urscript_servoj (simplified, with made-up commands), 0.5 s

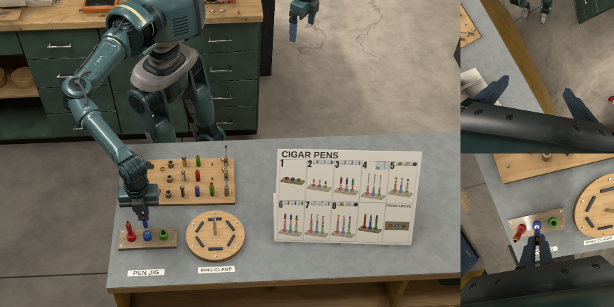R joints 92 79 -106 67 -84 77 -141, 410 -614 129, 0 0 -100, 78 62 0, 9. L joints 120 32 -101 87 -65 97 -126, 479 149 375, 0 0 -100, 0 100 0, 110. Torso joints 491. Base. Camera 1190 -1234 1441, -40 54 -74, 81 58 -1
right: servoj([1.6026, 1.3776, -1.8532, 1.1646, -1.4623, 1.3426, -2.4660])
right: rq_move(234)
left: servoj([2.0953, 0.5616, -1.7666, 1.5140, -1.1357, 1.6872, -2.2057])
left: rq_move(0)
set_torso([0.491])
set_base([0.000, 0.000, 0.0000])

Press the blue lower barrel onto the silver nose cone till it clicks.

right: servoj([1.5861, 1.3716, -1.8566, 1.1533, -1.4564, 1.3242, -2.4722])
right: rq_move(254)
